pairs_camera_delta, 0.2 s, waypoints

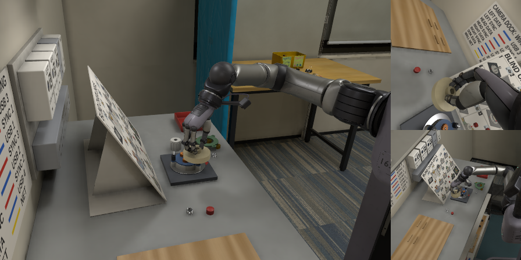R 5 47 857, -3 90 43, -72 28 -64, 16, tips 12 24 104, 20 53 105, 5 53 105, -8 36 47. Base. Camera 546, 4 -90 -43

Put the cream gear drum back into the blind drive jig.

position x=-15 y=-35 z=+50 rotation rx=-1.0 ry=+5.9 rz=+2.6 grip=-15 thumb thumb_x=+1 thumb_y=+12 thumb_z=-4 index index_x=-1 index_y=-6 index_z=-1 middle middle_x=+0 middle_y=-5 middle_z=-2 ring ring_x=+0 ring_y=+0 ring_z=+0 | base forward=+0 left=+0 turn_left=+0.0
